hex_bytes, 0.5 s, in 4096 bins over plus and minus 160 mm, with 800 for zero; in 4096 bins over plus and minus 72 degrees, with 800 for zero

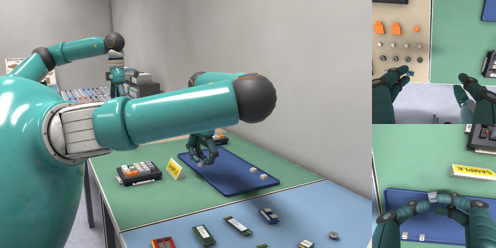R 41 362 894, 0 100 -1, -54 1 84, 7, tips 0 -15 130, 12 12 131, -12 7 129. L -254 245 1188, 1 100 0, 40 0 -92, 97, tips 0 58 145, 12 -57 146, -12 -57 147. Base. Camera 417, -1 26 97, 100 3 0

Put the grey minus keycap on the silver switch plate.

CA8BFA8418007F295CFFF800800800800800800800800800800800800800800800396800800800800800800800800800800800800
